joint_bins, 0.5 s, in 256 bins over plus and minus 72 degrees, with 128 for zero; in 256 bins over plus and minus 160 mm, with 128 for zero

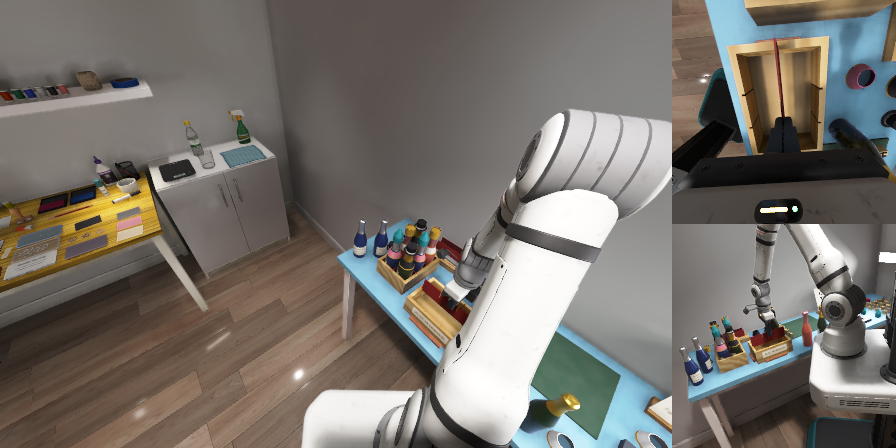R joints 29 25 131 0 24 -66, 403 -191 108, 0 -1 -100, 60 -80 1, 0. Torso joints 496. Base. Head 1 42. Camera 8 151 775, 75 1 -66, 2 -100 0

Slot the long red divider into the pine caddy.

128 136 128 128 120 128 1 128 128 128 128 128 128
